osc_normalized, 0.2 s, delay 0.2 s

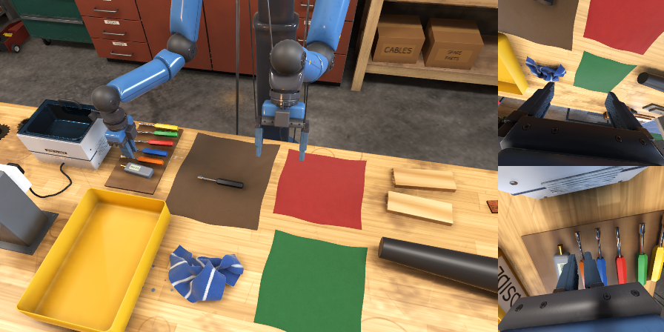R 493 -411 936, 0 0 -100, -100 6 0, 16. L 619 91 1145, 47 0 -88, 0 100 0, 94. Camera 1181 131 1799, -61 -13 -78, -16 99 -4

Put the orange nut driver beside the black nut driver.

[0.001, -0.001, -0.046, 0.000, 0.000, 0.000, 0.66, 0.000, 0.000, 0.000, 0.000, 0.000, 0.000, -1.00]
